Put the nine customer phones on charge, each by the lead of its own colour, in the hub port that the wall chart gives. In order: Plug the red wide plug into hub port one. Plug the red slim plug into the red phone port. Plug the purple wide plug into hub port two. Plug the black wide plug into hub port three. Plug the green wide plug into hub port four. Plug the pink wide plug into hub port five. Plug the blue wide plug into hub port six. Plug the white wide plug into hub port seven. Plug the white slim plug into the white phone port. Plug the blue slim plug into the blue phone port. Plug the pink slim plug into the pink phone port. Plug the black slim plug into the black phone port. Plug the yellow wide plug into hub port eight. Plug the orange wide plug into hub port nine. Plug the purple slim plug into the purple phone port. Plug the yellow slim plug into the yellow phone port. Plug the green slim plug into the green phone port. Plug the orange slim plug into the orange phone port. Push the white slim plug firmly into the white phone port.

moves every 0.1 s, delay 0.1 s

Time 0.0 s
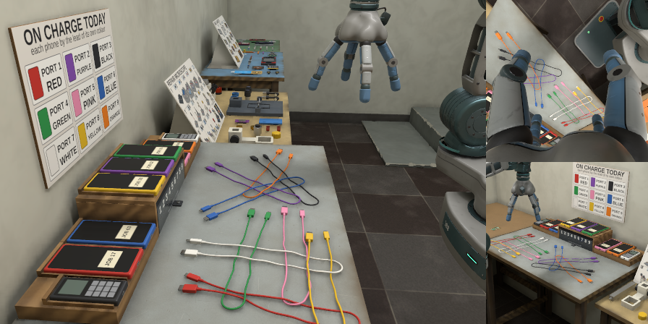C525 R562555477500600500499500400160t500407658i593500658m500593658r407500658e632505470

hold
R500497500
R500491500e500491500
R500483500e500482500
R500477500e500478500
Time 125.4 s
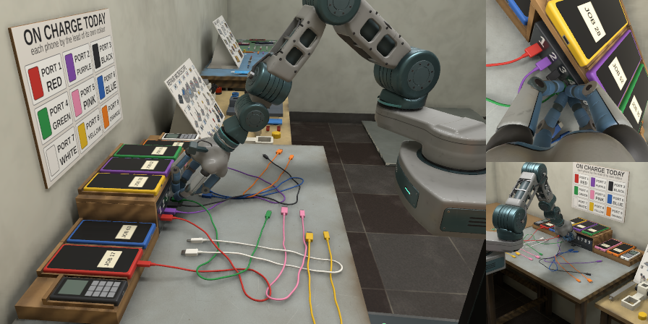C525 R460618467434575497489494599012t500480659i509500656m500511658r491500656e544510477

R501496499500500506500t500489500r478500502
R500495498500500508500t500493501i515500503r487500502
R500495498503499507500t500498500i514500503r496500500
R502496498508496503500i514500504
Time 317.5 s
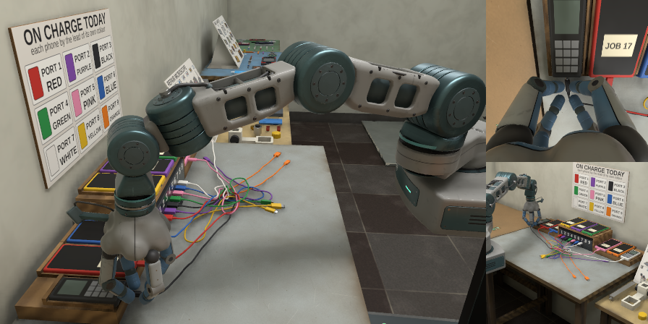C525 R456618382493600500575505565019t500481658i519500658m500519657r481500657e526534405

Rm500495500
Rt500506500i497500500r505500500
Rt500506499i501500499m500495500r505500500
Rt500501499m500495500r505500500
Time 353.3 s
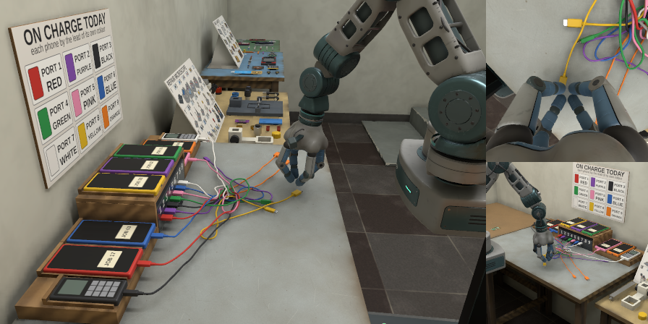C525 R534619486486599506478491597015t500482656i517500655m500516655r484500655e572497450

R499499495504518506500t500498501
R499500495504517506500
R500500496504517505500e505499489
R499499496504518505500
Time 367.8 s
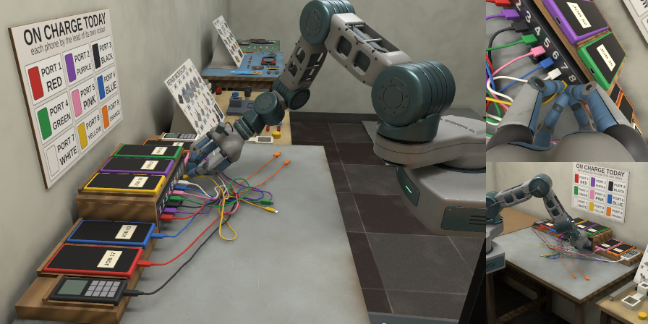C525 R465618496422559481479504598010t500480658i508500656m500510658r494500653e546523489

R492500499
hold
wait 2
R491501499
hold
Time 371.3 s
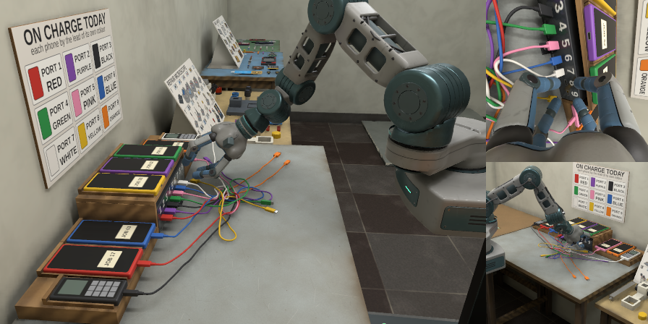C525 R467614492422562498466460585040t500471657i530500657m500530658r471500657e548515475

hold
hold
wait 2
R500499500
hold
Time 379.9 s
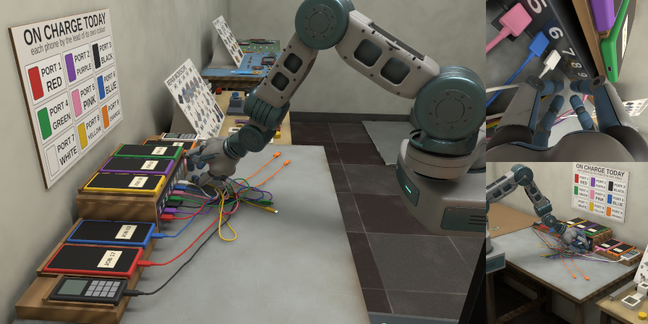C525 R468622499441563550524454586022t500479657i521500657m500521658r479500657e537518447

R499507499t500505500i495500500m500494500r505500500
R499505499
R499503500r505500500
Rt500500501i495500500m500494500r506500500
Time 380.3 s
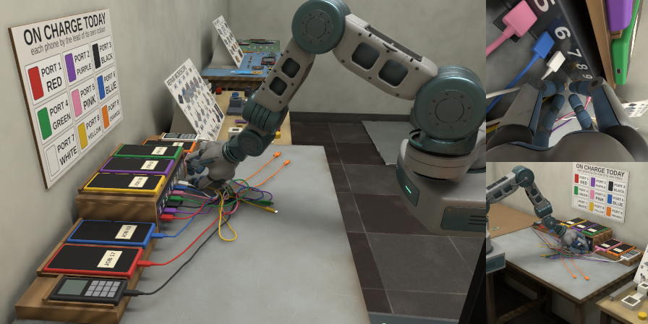C525 R468624498440563550524454586015t500483658i517500657m500516658r481500658e536520448

Ri495500500m500494500r507500499
Ri495500500m500494500r508500499
Rt500500499i495500500m500494499r509500498
R499504500i495500500m500494499r508500498
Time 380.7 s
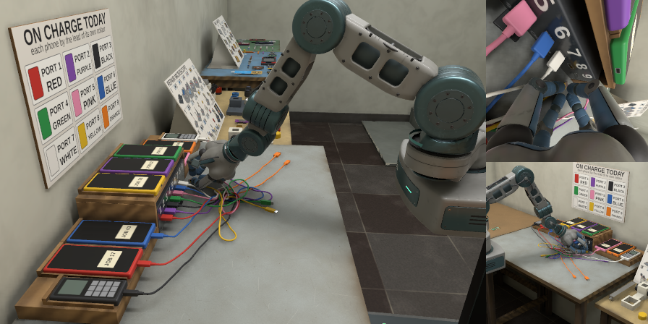C525 R468624498440563550524454586010t500482658i513500658m500511658r486500659e536520448

R499503500i494500500m500493499r502500499
R500502500i493500499m500493499
R502499500i492500499m500492499
R505495500i490500498m500492498
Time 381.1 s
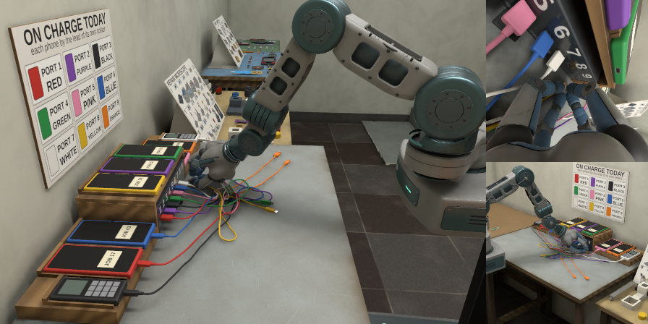C525 R468624499440563550524454586009t500481658i511500660m500510660r486500659e536520448

R507491501t500505498i488500493m500487493r510500495
R508487502t500515493i473500483m500472482r525500486
R508485502t500524486i461500469m500460468r537500474
R507486501t500521488i466500475m500465474r532500479
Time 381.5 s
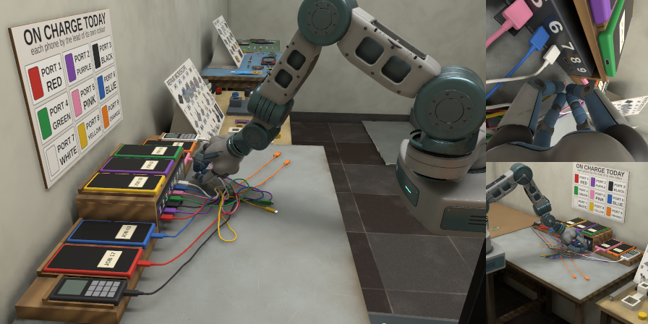C525 R471619499440563550524454586008t500481658i510500660m500508660r488500658e538516448

R504488501t500516492i475500484m500474483r522500487
R502493500t500514493i478500486m500477485r518500489
hold
hold
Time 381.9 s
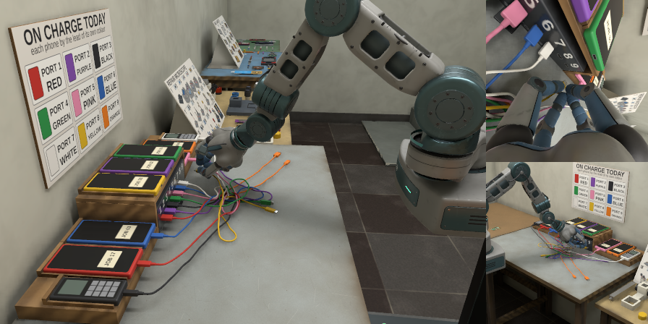C525 R473615499440563550524454586009t500480658i509500659m500508660r489500658e541512447

hold
R499500499497496500500
R499500497494491499500
R500500497493488499500t500516493i476500485m500474484r521500488e510492523
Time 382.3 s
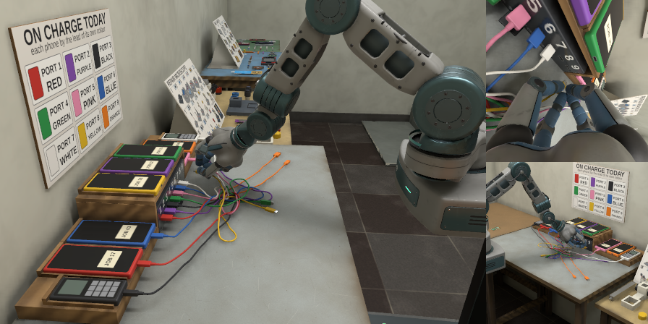C525 R472615498439564546520456588009t500480658i510500659m500508660r489500658e542511448

R499500496493487499500t500518491i472500482m500471481r524500485
R497500496492486499500t500521489i469500478m500467477r528500482
R495500497492486498500t500523486i466500474m500464473r531500478
R494501497493486498500t500525485i463500471m500461470r534500475
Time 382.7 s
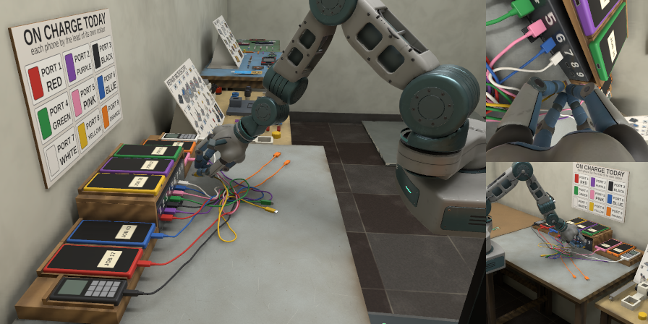C525 R471616496433570527502466594009t500480658i509500659m500508660r490500658e545509458

R492502497493487498500t500528483i460500468m500458466r536500472
R492503497494488498500
R494502498495490498500
R497501499497494499500t500526484i463500471m500461469r533500475
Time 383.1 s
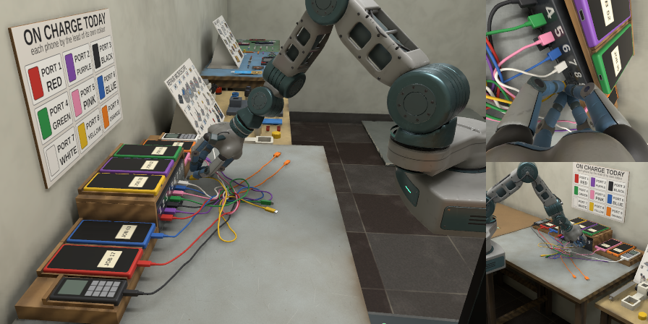C525 R468617494433573509484474595009t500480658i509500659m500508660r490500657e545509467

Rt500523487i466500475m500464473r530500479
Rt500518491i474500483m500472481r522500486
Rt500515493i478500487m500477486r517500490
R500500500499500501500
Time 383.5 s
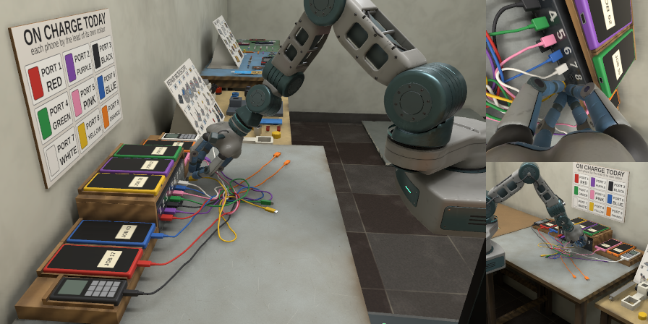C525 R468617494433574505481476595009t500480658i509500659m500508660r490500657e545510469

R500500500500500504500m500476485r518500489
R501501500500499508500
R501501499500498510500
R501501500500498510500t500516492i476500485m500474484r520500488
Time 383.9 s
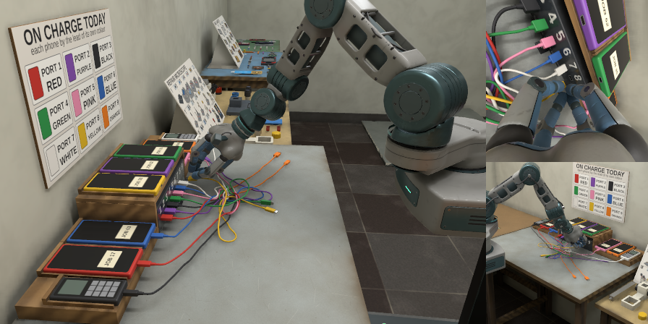C525 R468617494427569504482475595009t500480658i509500659m500509660r490500658e545512471

R501501499500499509500t500514493i478500486m500476485r518500489e505513509
R501501499500499508500t500516492i476500485m500474484r520500488
R500500499500499505500t500514493i478500486m500476485r518500489
R500500501
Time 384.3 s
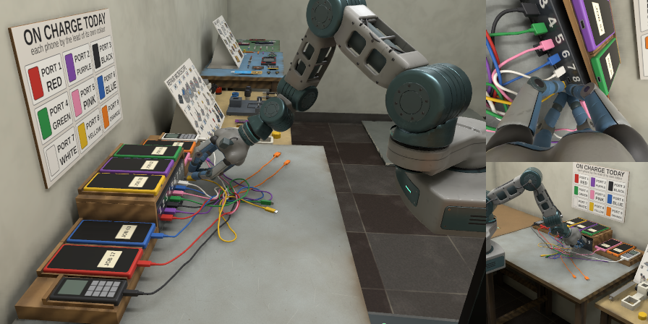C525 R468617493419559503483472595009t500480658i509500659m500509660r490500658e547517476

hold
hold
R495500501
R491501501
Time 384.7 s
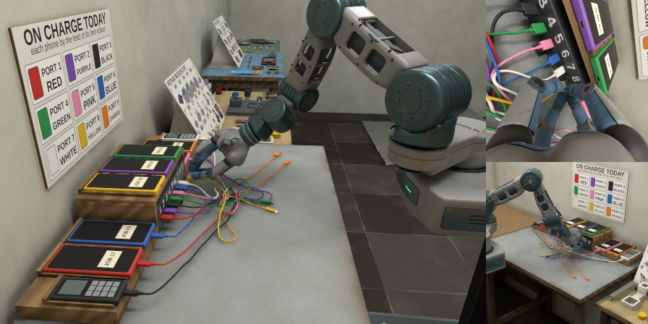C525 R468617493419559503483472595009t500480658i509500659m500509660r490500658e548518477

R493501501
R497500501
hold
R498500500
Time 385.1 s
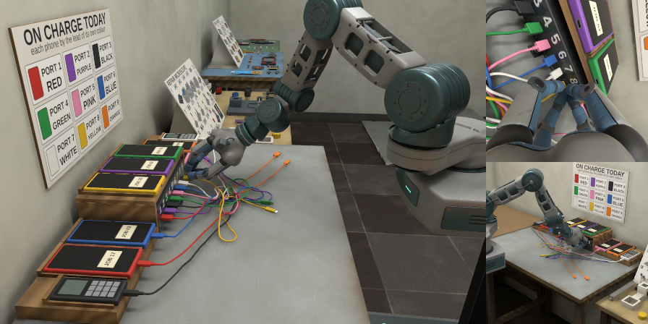C525 R465617494419559503483472595009t500480658i509500659m500509660r490500658e546518476

R497500500
Rt500516492i476500485m500474484r520500488
R497500500t500518491i472500482m500471481r524500485
Rt500521489i469500479m500467477r527500482
Rt500523487i466500475m500464473r530500478
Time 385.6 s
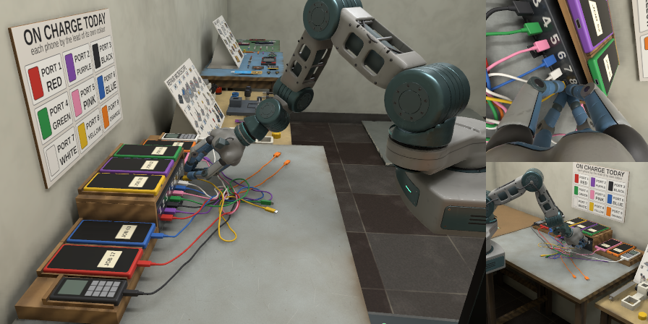C525 R465617494419559503483472595009t500480658i509500659m500508660r489500658e546518476

Rt500525485i463500471m500461469r533500475
Rt500528483i460500468m500458466r536500472
hold
hold
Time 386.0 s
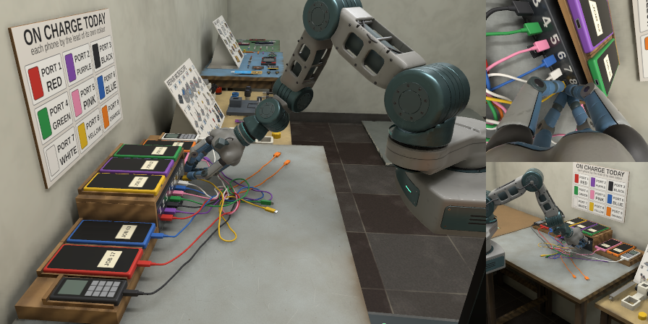C525 R465617494419559503483472595009t500480658i509500659m500508660r490500657e546518476

R497500500
R496500500
hold
hold
R495500501
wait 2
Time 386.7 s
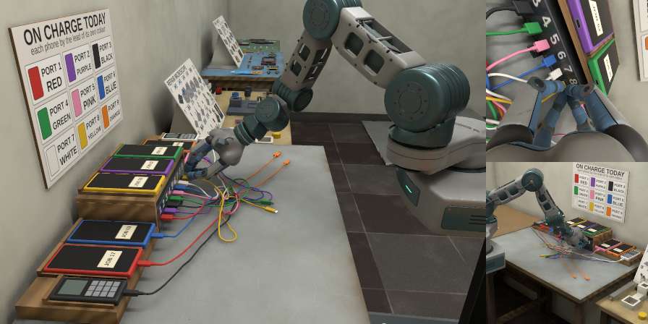C525 R465617494420559502483473595009t500480658i508500659m500508660r490500657e545518476

R494500500
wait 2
R496500500
R498500500
R498500501498501501500
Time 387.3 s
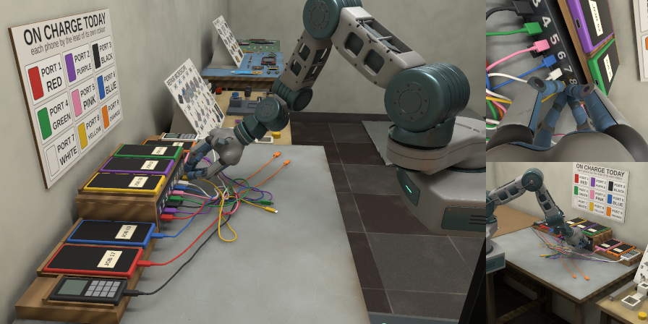C525 R465617494420560502483473595009t500480658i508500659m500508660r490500657e545518476

R498500501496501501500
R498500501496500502500
R498500501496500502500
R497500501
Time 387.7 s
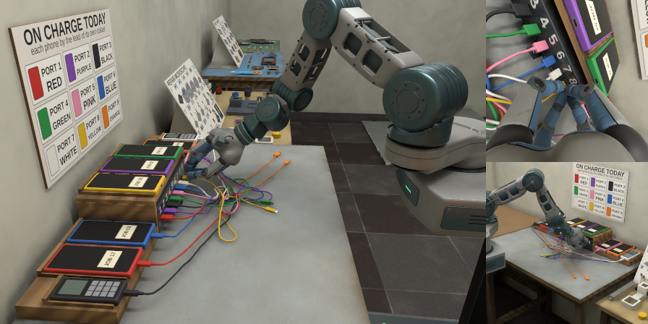C525 R465617494419559500483477596009t500480658i508500659m500508660r491500657e546519478

R496500501
R494499500
hold
hold
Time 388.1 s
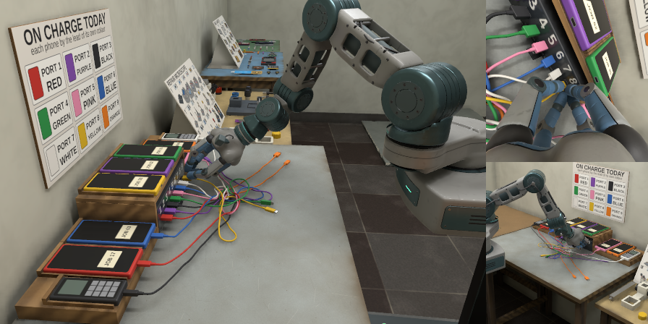C525 R465618494419559499483479596009t500480658i508500659m500508660r491500657e546519479

R495500501500500501500
hold
hold
R494499500
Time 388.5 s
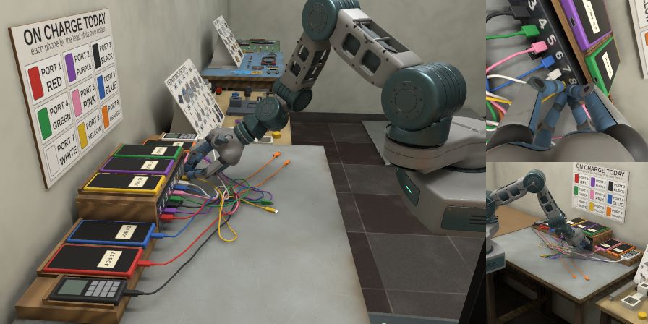C525 R464618494419559498483479596009t500480658i508500659m500508660r491500657e545519479

R493499500
hold
hold
R492500500
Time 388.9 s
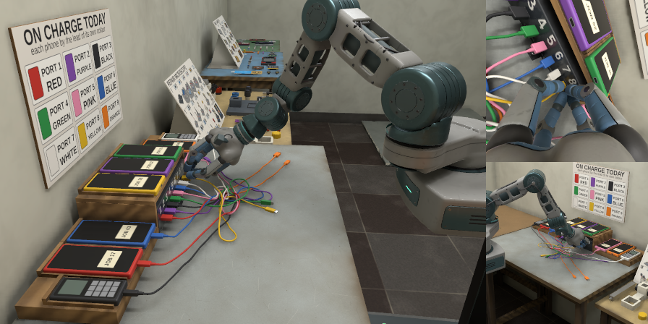C525 R464618494419559498483480596009t500480658i508500659m500508660r491500657e545519479

hold
R492499501
hold
hold
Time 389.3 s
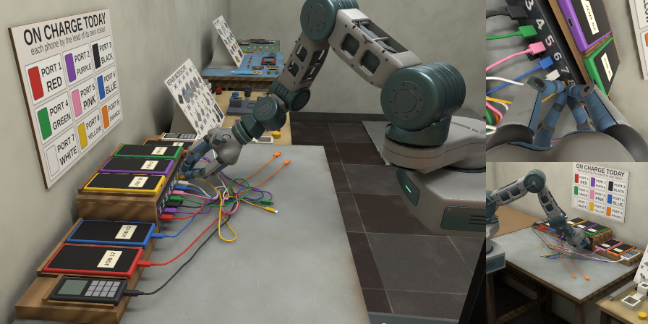C525 R463618494419559498483479596009t500480658i508500659m500508660r491500657e545519479

R495500500
R494500500
R496499500
R498499500t500527483i461500469m500459466r534500473
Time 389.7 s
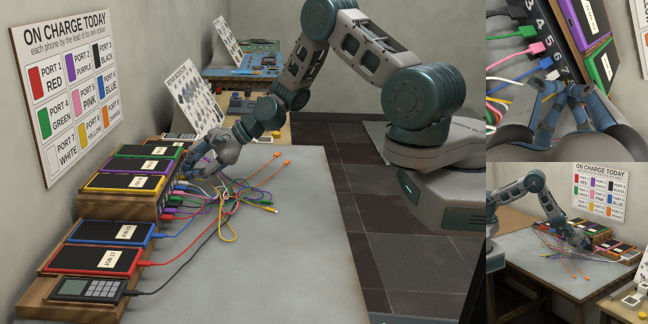C525 R463618494419559498483479596009t500480658i508500659m500508660r491500657e545519479

R499499500t500521488i472500479m500470477r525500482
R499499499500501503500t500509495i494500492m500494492r505500494
R499497498500500505500t500500499i511500498m500511497r490500500
R499496498501500507500t500498499i512500499m500512498r487500501
